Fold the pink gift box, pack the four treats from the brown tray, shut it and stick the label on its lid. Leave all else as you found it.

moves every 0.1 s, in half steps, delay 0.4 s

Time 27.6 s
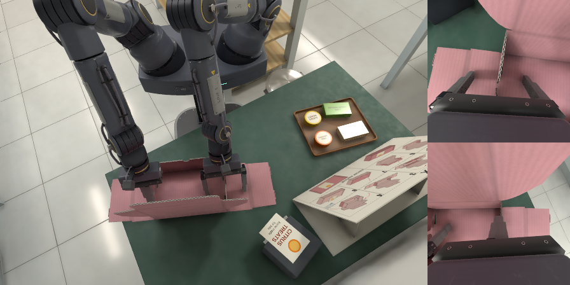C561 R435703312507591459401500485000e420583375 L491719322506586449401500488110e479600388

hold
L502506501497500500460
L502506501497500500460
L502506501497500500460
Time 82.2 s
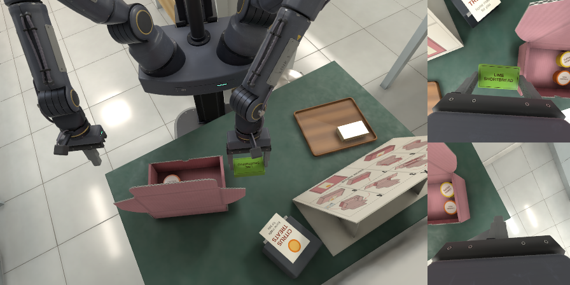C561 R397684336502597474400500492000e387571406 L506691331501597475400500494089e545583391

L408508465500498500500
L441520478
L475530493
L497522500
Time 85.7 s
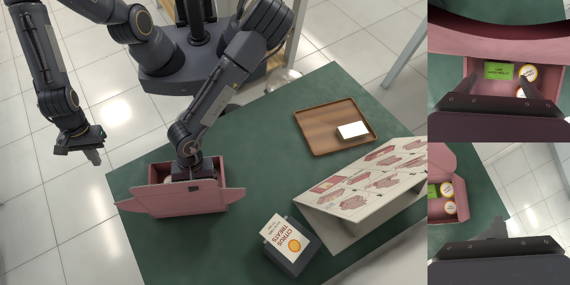C561 R397684336502597474400500492000e387571406 L472699317502597474400500492096e520597375

L603500541
L602502542500496500500e564480541
L602504542500496500503
L603508544500496500500
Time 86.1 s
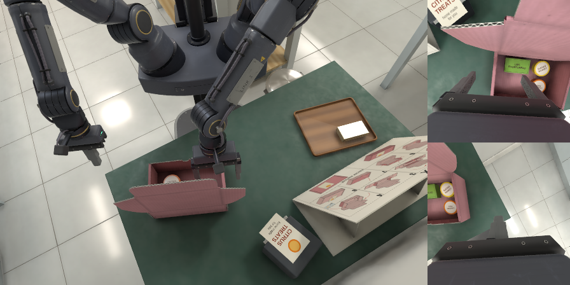C561 R397684336502597475400500492000e387571406 L490691324503597474401500489103e534587383

L602510545500496500500
L598510547
L599512548501496498500
L598514547
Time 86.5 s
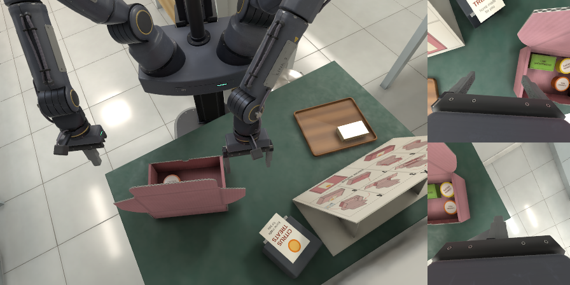C561 R397684336502597474400500492000e387571406 L511692333503596474401500487106e547582392

L601514547500496500500
L599514548500496500500
L598514550500496500500
L598514547500496500500
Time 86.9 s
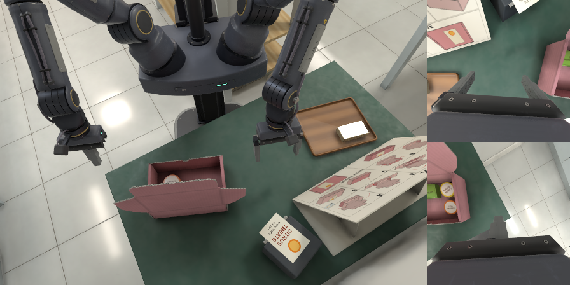C561 R397683336502597474400500492000e387571406 L533694342504596474401500484106e557578402

L599514548500496500500e545510546
L598514547500496500500e545514546
L599514548e542514546
L599514548500496500500e541516545
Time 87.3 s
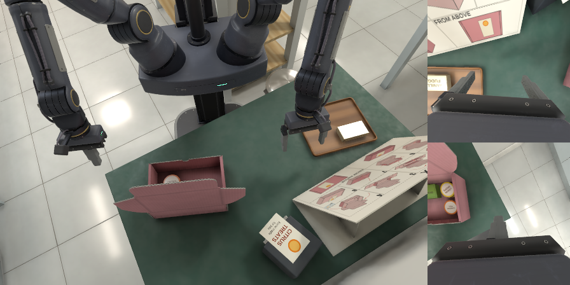C561 R397683336502597474400500492000e387571406 L557698354505596474402500482106e567578414

L598514547e539520547
L595514548501496498500e539524547
L582512542e532522541
L564508533500498500500
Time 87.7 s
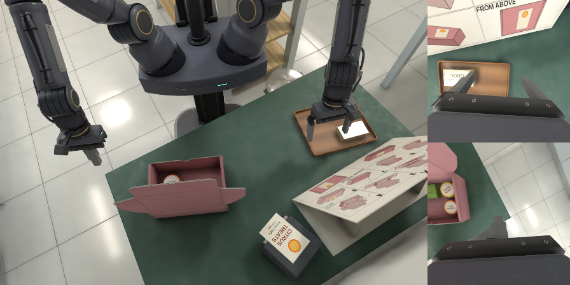C561 R398683336502597474400500492000e387571406 L576701362505597474402499479106e575580422

L536504519
L514500508
hold
hold
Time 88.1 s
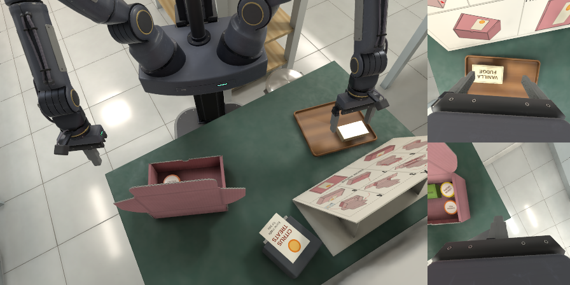C561 R398683336502597474400500492000e387571406 L597704372506597475403500477106e584585434

hold
L500514500
L502530501498498499497
L500540503
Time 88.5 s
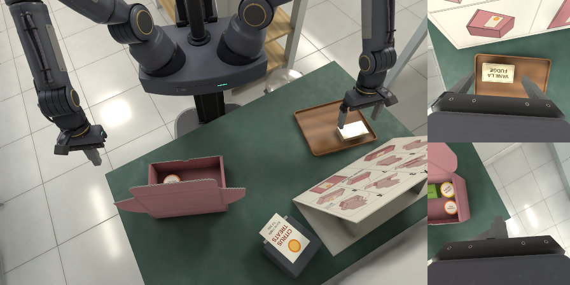C561 R398683336502597474400500492000e387571406 L601705374505597475403499477106e585586435

L499542502
L499536502500500500497
L499528502500500500497
L499514502
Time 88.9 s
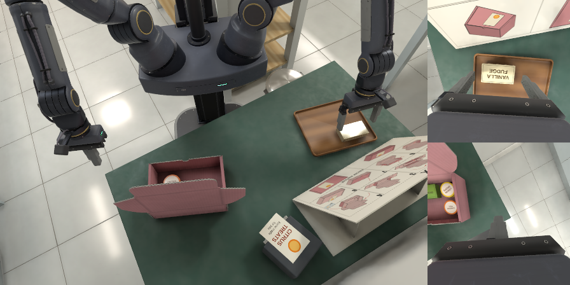C561 R398683336502597474400500492000e387571406 L601709374506596474403500476106e586589432

L500504503500500500497
hold
L499498502500500500497
hold
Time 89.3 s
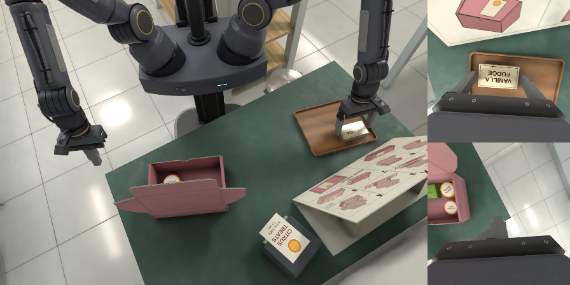C561 R398683336502597474400500492000e387571406 L601717374506597475403500476100e588593428

L499498502500500500497
hold
L499498502500500500497
hold
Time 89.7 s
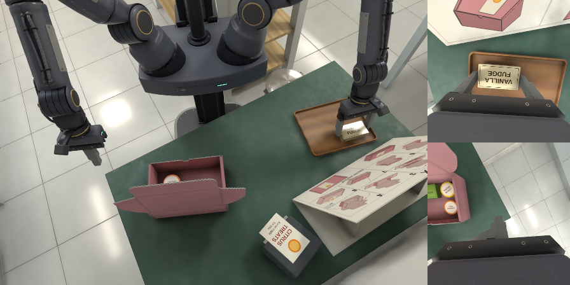C561 R398683336502597474400500492000e387571406 L601717374506597475403500476094e589593428

L499498502500500500497
hold
L500494500500500500497
L500472500
